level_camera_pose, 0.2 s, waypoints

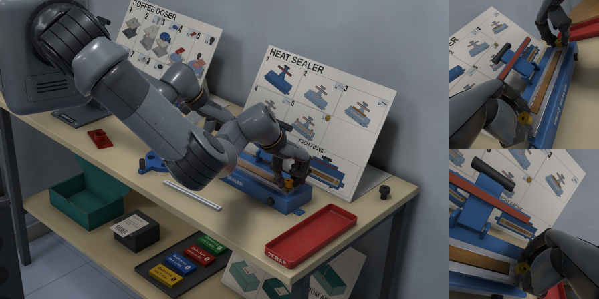R 176 928 1464, 0 100 -1, 89 1 45, 16, tips 18 30 123, 25 63 124, 6 61 123, -13 42 57. L 8 927 1625, 1 100 -1, -99 1 -15, 16, tips 15 -31 123, 25 -65 125, 6 -63 123, -14 -43 57. Base. Camera 1001, 1 50 87, 100 -2 0
R544732616500600499589501545016t500500500i500500500m500500500r500500500 L502732656501600499401501485016t500500500i500500500m500500500r500500500 B500500500

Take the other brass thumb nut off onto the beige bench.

R544732616500600499562500578001t501518494i499493498m500493497 L502732656501600500417501445001t505483495i499511497m500508497
